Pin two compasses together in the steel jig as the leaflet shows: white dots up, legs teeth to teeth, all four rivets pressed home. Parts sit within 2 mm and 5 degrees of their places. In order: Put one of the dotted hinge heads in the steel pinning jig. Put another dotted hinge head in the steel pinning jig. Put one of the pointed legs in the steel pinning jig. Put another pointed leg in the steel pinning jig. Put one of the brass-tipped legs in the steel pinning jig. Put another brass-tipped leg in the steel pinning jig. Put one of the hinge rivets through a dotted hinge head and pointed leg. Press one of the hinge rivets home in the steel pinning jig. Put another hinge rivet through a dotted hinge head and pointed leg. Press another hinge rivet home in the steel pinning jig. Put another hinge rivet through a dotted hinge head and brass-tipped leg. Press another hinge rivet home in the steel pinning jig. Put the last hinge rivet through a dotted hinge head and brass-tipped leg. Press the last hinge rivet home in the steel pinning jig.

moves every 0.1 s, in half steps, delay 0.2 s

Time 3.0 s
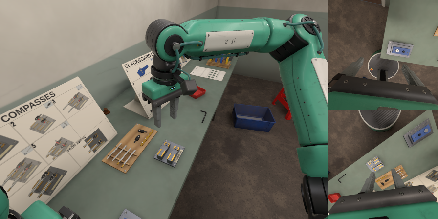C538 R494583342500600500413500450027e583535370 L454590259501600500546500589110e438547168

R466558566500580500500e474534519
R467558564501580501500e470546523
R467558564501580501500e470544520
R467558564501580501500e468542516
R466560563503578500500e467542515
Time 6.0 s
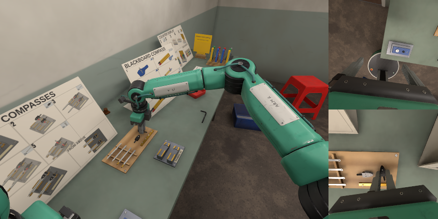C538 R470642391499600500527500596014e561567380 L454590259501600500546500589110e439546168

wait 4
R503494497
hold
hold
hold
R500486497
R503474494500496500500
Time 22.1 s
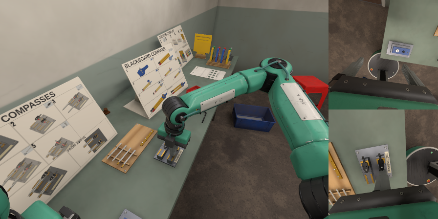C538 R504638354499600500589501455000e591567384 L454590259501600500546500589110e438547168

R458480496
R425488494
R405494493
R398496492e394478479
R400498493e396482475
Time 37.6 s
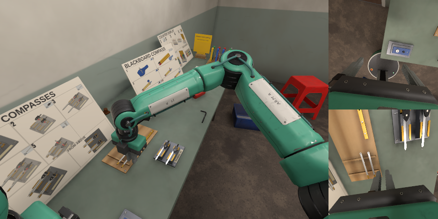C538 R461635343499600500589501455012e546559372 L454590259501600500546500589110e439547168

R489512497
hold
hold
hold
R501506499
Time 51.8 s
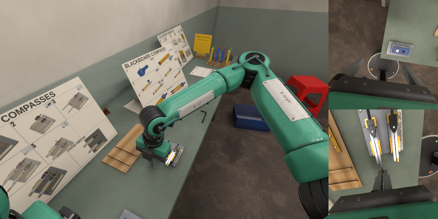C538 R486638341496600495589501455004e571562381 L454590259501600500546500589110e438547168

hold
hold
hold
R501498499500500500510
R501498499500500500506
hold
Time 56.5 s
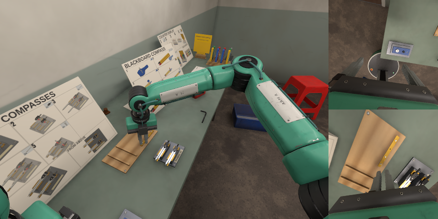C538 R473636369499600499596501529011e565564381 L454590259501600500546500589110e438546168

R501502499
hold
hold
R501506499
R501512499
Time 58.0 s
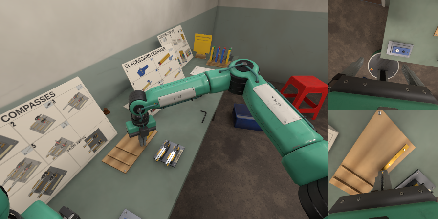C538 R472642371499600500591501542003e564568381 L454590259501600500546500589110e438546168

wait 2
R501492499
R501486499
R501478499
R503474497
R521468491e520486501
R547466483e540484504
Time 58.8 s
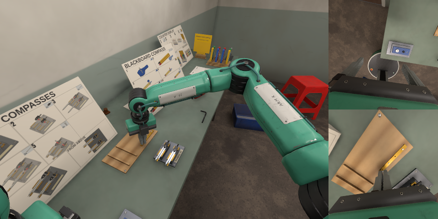C538 R473639371499600500591501542002e565567381 L454590259501600500546500589110e438546168

R570472478
R581484475
R584494472501500499500
R583498471
R577500474
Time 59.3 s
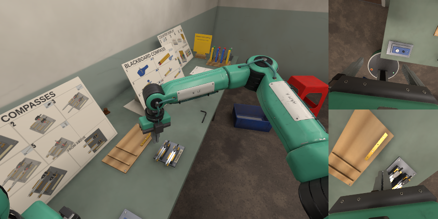C538 R489633366498600500591501542002e578565383 L454590259501600500546500589110e439547168

R571502476e559514502
R551502482
R530504488500500500500
R513502493
hold
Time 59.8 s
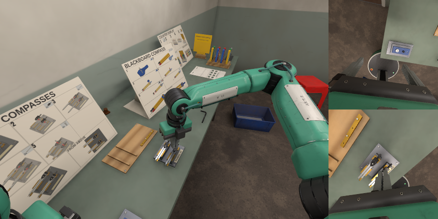C538 R507634360499600501591501542002e597570384 L454590259501600500546500589110e438547168

hold
R501498499
hold
R501502499
R501504499
R501504499
R503502497
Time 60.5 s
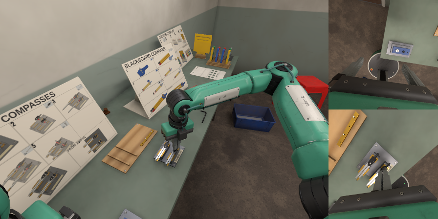C538 R507635360499600501591501542002e597570384 L454590259501600500546500589110e438547168

R502500496
R500500497
R500502497
R501502499
R501502499
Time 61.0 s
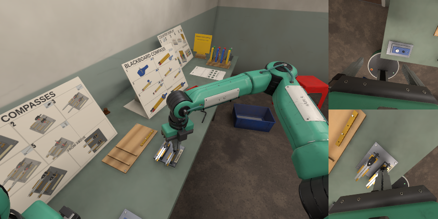C538 R507635360499600501591501542002e597571384 L454590259501600500546500589110e438547168

hold
R501500499499500499500
hold
hold
R501502499
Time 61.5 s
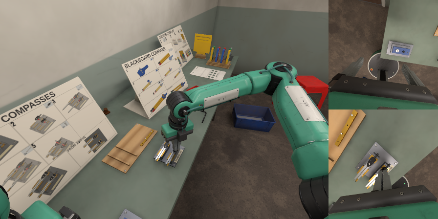C538 R507636360499600500591501542002e597571384 L454590259501600500546500589110e438547168

hold
R501504499
hold
R501504499
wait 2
R501500499
R501498499500500500510
R501498499500500500507
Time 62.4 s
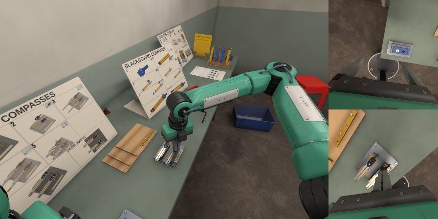C538 R507636360499600500591501542002e597571384 L454590259501600500546500589110e438547168

hold
hold
hold
R500492500
R499488501
R500488500
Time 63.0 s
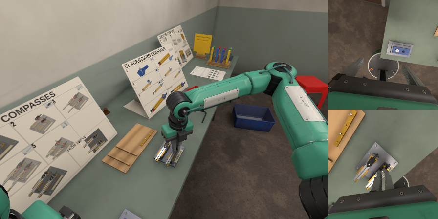C538 R507636360499600500591501542009e597571384 L454590259501600500546500589110e438547168

hold
hold
R500496497500500500491
hold
hold
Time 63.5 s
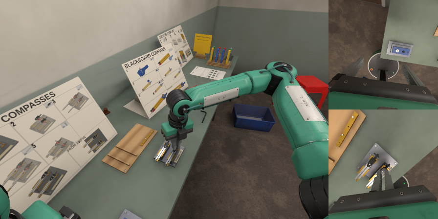C538 R507635360499600500591501542003e597571384 L454590259501600500546500589110e438547168

R501498499
R501500499
R501502499
R500506497
R500508497
R500506497
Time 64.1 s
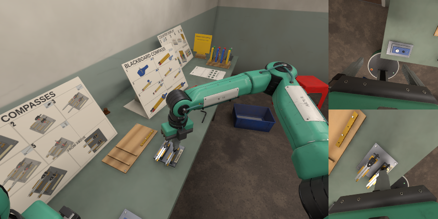C538 R507635360499600500591501542000e597571384 L454590259501600500546500589110e438547168

R501508499
R501510499
hold
hold
hold
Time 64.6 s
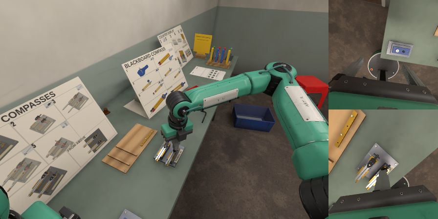C538 R507637360499600500591501542000e597571384 L454590259501600500546500589110e438547168

hold
hold
R497490500
R489480503500500500511
R460480519e459476498
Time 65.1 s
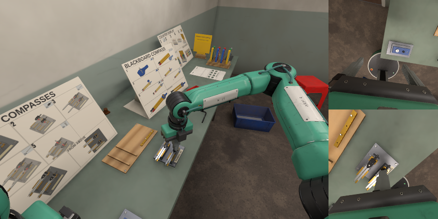C538 R507637360499600500591501542000e597571384 L454590259501600500546500589110e438547168

R430488534
R413494542
R408500543
R411506543
R421512539e421496489
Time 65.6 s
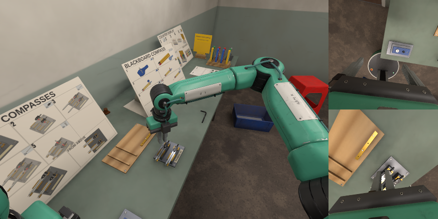C538 R488634370500600499591500542011e580566383 L454590259501600500546500589110e438547168

R447518526
R473522512
R491514503
R500502500
hold
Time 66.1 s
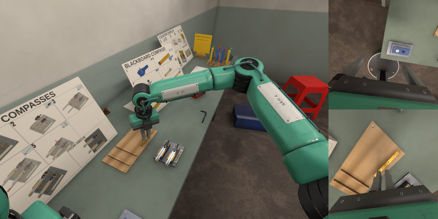C538 R475639376500600499591501542011e568567382 L454590259501600500546500589110e438546168

hold
R500506497
R500512497
R501512499
R501508499
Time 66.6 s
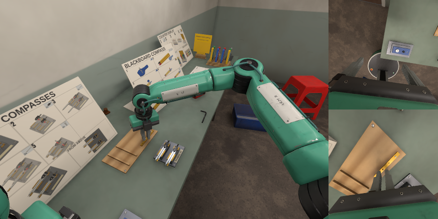C538 R475640376499600500591501542011e568567382 L454590259501600500546500589110e439546168

R501504499
R501502499
hold
R500498497501500501489
hold
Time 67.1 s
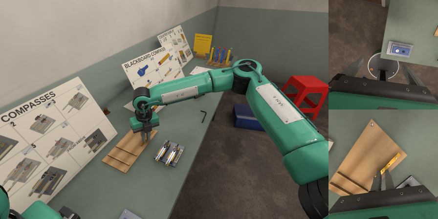C538 R475642377499600500591501542011e567568382 L454590259501600500546500589110e438547168

hold
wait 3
R501492499
R501486499
R501478499
R504474496
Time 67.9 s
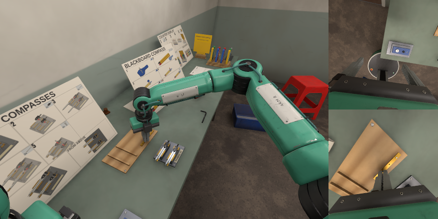C538 R475642376499600500591501542002e568568382 L454590259501600500546500589110e438547168

R519468488
R540462478
R559472469e548490504
R570486464500500497500
R570496464
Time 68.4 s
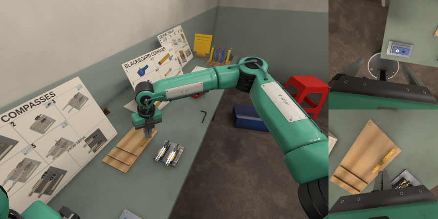C538 R481633373498600501591501542002e576565383 L454590259501600500546500589110e439547168

R563500465
R545502474
R527504485
R512502492
hold
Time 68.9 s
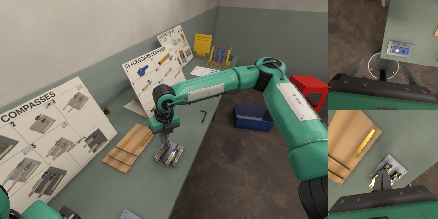C538 R496633366499600501591500542002e587567384 L454590259501600500546500589110e439547168

hold
hold
R501502499498500504500
R500504500497500506500
R500504500
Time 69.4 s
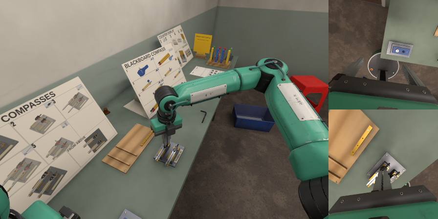C538 R497634365499600500591501542002e589568384 L454590259501600500546500589110e438547168

R500502497
R502502496
hold
R501502499
R501502499
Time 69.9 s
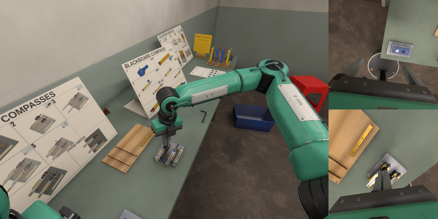C538 R497635365497600499591503542002e590569384 L454590259501600500546500589110e439547168

hold
hold
R501502499
R501504499
R501504499
R501504499
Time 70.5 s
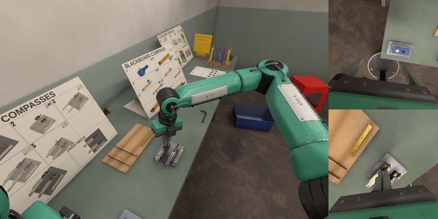C538 R497636365497600499591503542003e590569384 L454590259501600500546500589110e439547168

hold
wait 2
R501500499
R501498499500500500510
R501498499500500500507
hold
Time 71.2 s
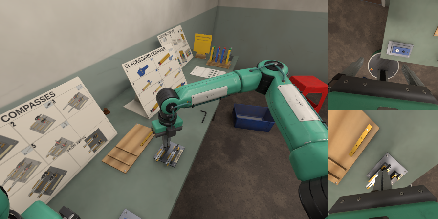C538 R497636365497600499591503542004e590569384 L454590259501600500546500589110e438547168

hold
hold
R500492497501500499500
R500486500503500497500
R500488500503500497500
hold
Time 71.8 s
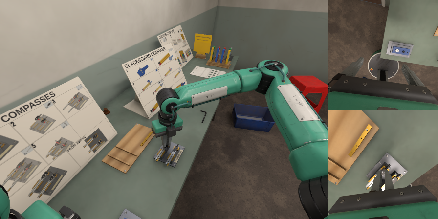C538 R497636365498600499591502542009e589569384 L454590259501600500546500589110e439547168

R500496497
R501496499500500500491
hold
hold
hold
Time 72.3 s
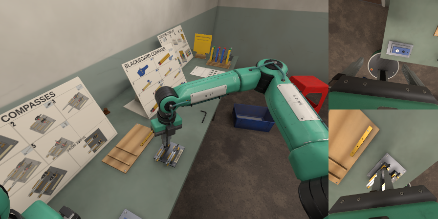C538 R497635365499600500591501542000e589568384 L454590259501600500546500589110e439547168

hold
R500502497
R500506497
R500508497e494496500
R501506499e493492498
R503510497e494500500
R501510499
